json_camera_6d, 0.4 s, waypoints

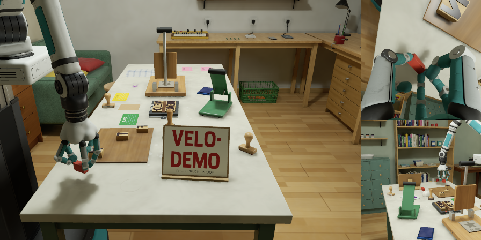R -295 132 930, 0 92 40, 88 19 -43, 32, tips 0 -42 147, 25 -8 109, 8 12 148, -8 12 148, -25 -8 108. Base. Camera 558, 0 -91 -40
{"arm": {"position": [-0.295, 0.132, 0.930], "rotation": [0.474, -0.355, 0.806, 0.881, 0.189, -0.435], "gripper": 0.032, "thumb": [0.000, -0.042, 0.147], "index": [0.025, -0.008, 0.109], "middle": [0.008, 0.012, 0.148], "ring": [-0.008, 0.012, 0.148], "little": [-0.025, -0.008, 0.108]}, "base": [0.000, 0.000, 0.000]}

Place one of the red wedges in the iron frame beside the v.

{"arm": {"position": [-0.278, 0.077, 0.974], "rotation": [0.163, -0.401, 0.902, 0.987, 0.067, -0.149], "gripper": 0.016, "thumb": [0.000, -0.030, 0.143], "index": [0.026, -0.008, 0.109], "middle": [0.005, 0.005, 0.144], "ring": [-0.006, 0.005, 0.144], "little": [-0.025, -0.008, 0.108]}, "base": [0.000, 0.001, -0.001]}
